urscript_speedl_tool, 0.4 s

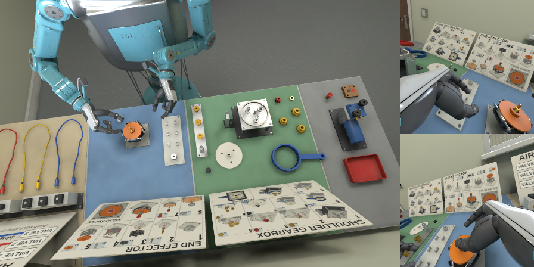R -352 776 313, 84 54 -1, 1 -3 -100, 20, tips 16 23 125, 16 71 125, 6 44 68. L -208 813 379, -54 57 -61, -75 0 66, 18, tips 15 -24 124, 15 -71 126, 6 -44 74. Base. Camera 1734, -5 94 33, 100 5 0

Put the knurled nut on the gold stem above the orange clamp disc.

speedl(in_tool([0.004, 0.001, -0.003, 0.00, 0.00, 0.00]), a=5) # right
rq_move(198) # right
set_thumb([0.000, 0.000, 0.000]) # right
set_index([0.000, 0.003, 0.003]) # right
set_middle([0.000, -0.001, 0.010]) # right
speedl(in_tool([0.000, 0.000, 0.000, 0.00, 0.00, 0.00]), a=5) # left
rq_move(206) # left
set_thumb([0.000, 0.000, 0.000]) # left
set_index([0.000, 0.000, 0.000]) # left
set_middle([0.000, 0.000, 0.000]) # left
set_base([0.000, 0.000, 0.000])
